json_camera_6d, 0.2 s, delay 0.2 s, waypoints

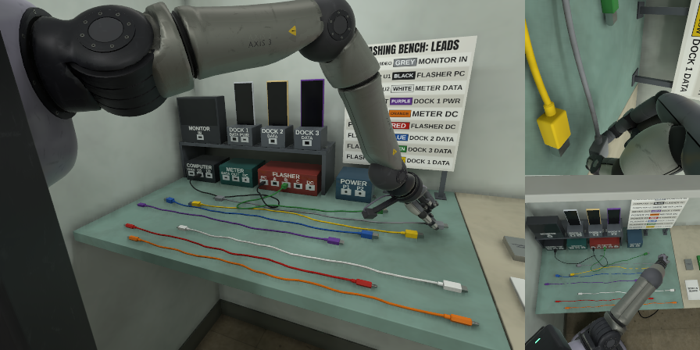R 384 106 659, 64 77 0, 38 -32 87, 8, tips 13 24 104, 13 52 105, 6 37 55, -8 34 49. Base. Camera 362, -5 -94 -33
{"arm": {"position": [0.384, 0.106, 0.659], "rotation": [-0.665, 0.558, 0.496, 0.379, -0.320, 0.868], "gripper": 0.008, "thumb": [0.013, 0.024, 0.104], "index": [0.013, 0.052, 0.105], "middle": [0.006, 0.037, 0.055], "ring": [-0.008, 0.034, 0.049]}, "base": [0.000, 0.000, 0.000]}

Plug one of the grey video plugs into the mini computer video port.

{"arm": {"position": [0.383, 0.098, 0.655], "rotation": [-0.665, 0.559, 0.496, 0.379, -0.319, 0.868], "gripper": 0.000, "thumb": [0.013, 0.034, 0.101], "index": [0.014, 0.042, 0.102], "middle": [0.006, 0.037, 0.053], "ring": [-0.008, 0.035, 0.047]}, "base": [0.000, 0.000, 0.000]}
